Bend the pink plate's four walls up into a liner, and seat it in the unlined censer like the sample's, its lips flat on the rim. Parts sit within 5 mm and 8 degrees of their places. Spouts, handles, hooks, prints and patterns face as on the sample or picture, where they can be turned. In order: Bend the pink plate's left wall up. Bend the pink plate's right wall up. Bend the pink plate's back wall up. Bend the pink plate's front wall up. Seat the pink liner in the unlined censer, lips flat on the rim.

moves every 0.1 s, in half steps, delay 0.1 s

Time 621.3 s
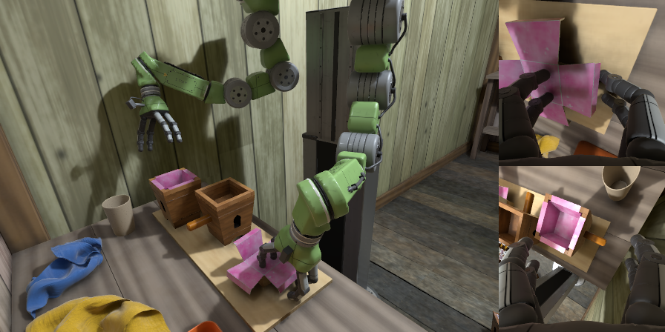C524 R420569480509590458417530546126t518426647i518574647m482574647r482426647e485541520 L508618379475593527563537431063t519528648i518450646m482450646r482538647e562568429

hold
hold
hold
L503506505490500490500r500496501
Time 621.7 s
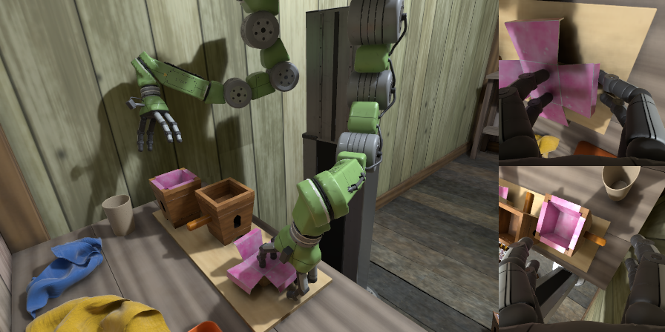C524 R420569480509590458417530546126t518426647i518574647m482574647r482426647e485541520 L508618379475593527563537431060t519524647i518449645m482449645r482536647e562568429

L502500507481500482500
L499498507476500476500r500495501
L498498509474500475500i500504501r500494500
L500496510472500471500r500494500
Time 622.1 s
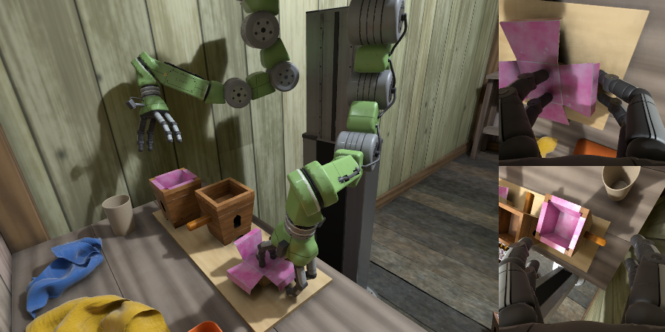C524 R421569480509590458417530546126t518426647i518574647m482574647r482426647e485541520 L508617379482597518565525429060t519524647i518449645m482449645r482532648e562568431

L498496509469500468500m500503501r500494500
L497498510468500470500
L499498512468500470500
L499500512467498467500
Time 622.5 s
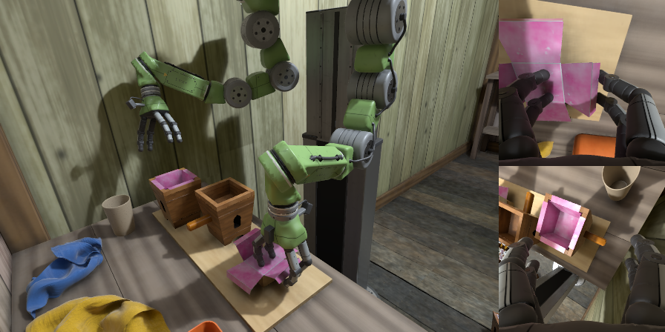C524 R420569480509590458417530546126t518426647i518574647m482574647r482426647e485541520 L508613380499600499567500426059t519524648i518450645m482450645r482525648e559568435

L497502510467498467500
L497504510469500468500
L498506509471500472500
L499506507474498475500
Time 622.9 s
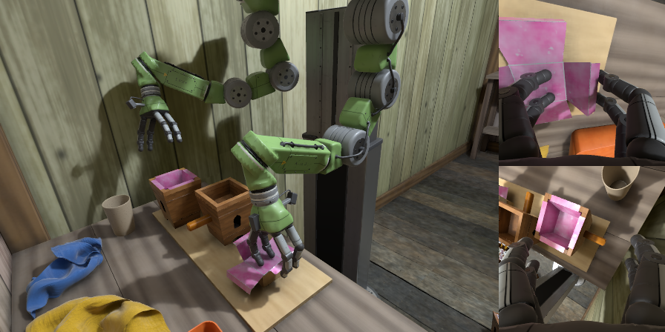C524 R420569480509590458417530546126t518426647i518574647m482574647r482426647e485541520 L506610381518596480565473429056t519524647i518452645m482453645r482524648e556567438

L502508507477498477500r500494499
L505510504485500483500
L508514499492500491500t500497500r500494499
Lt500497500r500494499
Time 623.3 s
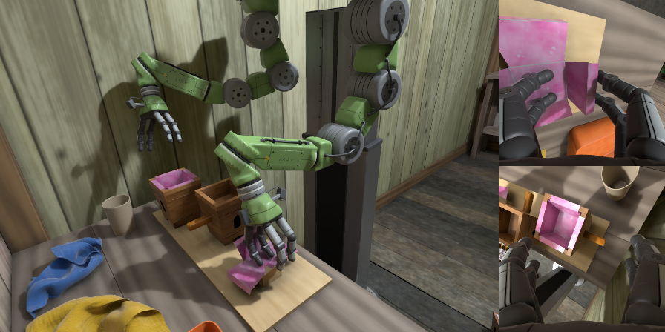C524 R420569480509590458417530546126t518426647i518574647m482574647r482426647e485541520 L505609383529590467561456434053t519523647i518455645m482455645r482521648e553566440

Lt500497500r500493499
Lt500497500r500493499
hold
hold
